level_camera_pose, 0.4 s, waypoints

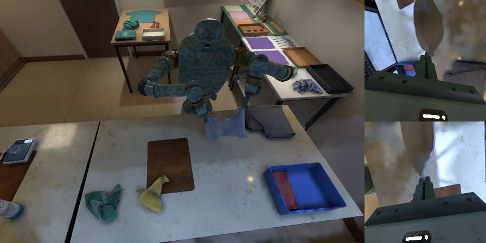R 129 710 562, 40 90 -15, 15 -23 -96, 4. L 323 629 593, -14 92 -36, 33 39 86, 3. Base. Camera 981, 0 79 61, 100 1 0
R532678391540590485515477404004 L581657398486592464533539586003 B500500500

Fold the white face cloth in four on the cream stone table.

R534672387527593476512472405006 L584659394494593465515536592002
